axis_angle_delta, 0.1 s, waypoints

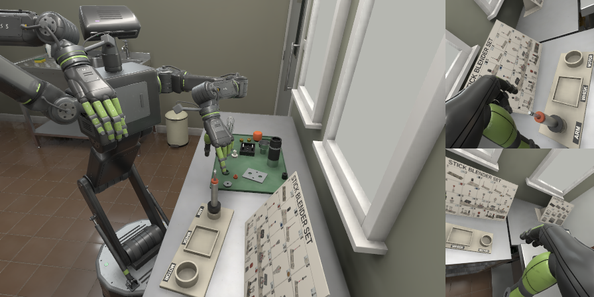R 392 -245 442, 0 0 -100, 100 0 0, 96, tips 15 -12 123, 21 106 124, 4 106 125, -13 107 122, -28 104 102. L 493 36 246, 0 0 -100, -94 34 0, 67, tips 15 9 124, 15 -102 125, 6 -44 74, -10 -40 66, -21 -39 60. Base. Camera 953 -516 721, -53 68 -51, 78 63 3

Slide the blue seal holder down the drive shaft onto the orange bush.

right position: -0.1 0.0 0.0; rotation: -0.70 -0.71 -0.03 0.1
left position: -0.5 1.3 -0.6; rotation: -0.03 -0.04 -1.00 1.4; gripper: 4.9; thumb: 0.0 -1.3 -0.1; index: 0.0 1.4 -0.2; middle: 0.0 0.0 0.0; ring: 0.0 0.0 0.0; little: -0.1 0.0 -0.1
base: 0.0 0.0 0.0
